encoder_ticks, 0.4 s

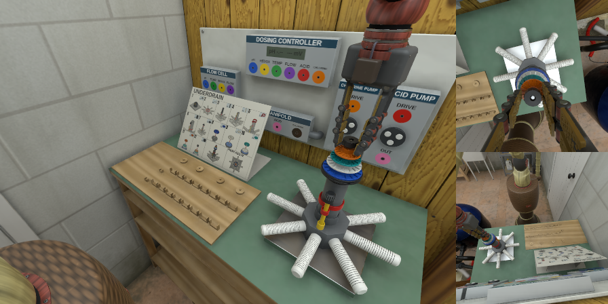R joints 36 24 21 71 0 64 167, 578 -395 331, 0 0 -100, -40 -92 0, 38. Torso joints 289. Base. Camera 112 -348 571, 73 39 -56, 45 -89 -3
2458,2319,2289,2851,2052,2779,3950,38,289,0,0,2048

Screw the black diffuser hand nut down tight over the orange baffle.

2459,2319,2286,2848,2052,2787,3688,38,289,0,0,2048
